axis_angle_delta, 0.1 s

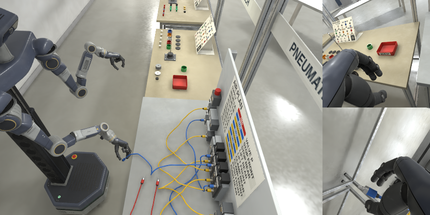R 490 -70 757, 29 -84 -47, 78 49 -39, 36, tips 15 21 124, 24 73 126, 6 72 125, -10 40 66, -21 39 60. L 412 454 1102, 32 -8 -94, -78 -60 -21, 27, tips 15 -26 124, 23 -68 125, 6 -68 126, -10 -41 66, -22 -39 60. Base. Camera 747 -732 1981, -2 68 -74, 100 5 2

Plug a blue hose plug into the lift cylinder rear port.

right position: 0.3 -0.7 -0.4; rotation: 0.81 0.13 -0.57 0.4; gripper: 3.6; thumb: 0.0 0.0 0.0; index: 0.0 -0.1 -0.1; middle: 0.0 0.0 -0.1; ring: 0.0 0.0 0.1; little: 0.0 0.0 0.0
left position: 0.0 0.0 0.0
base: 0.0 0.0 0.0
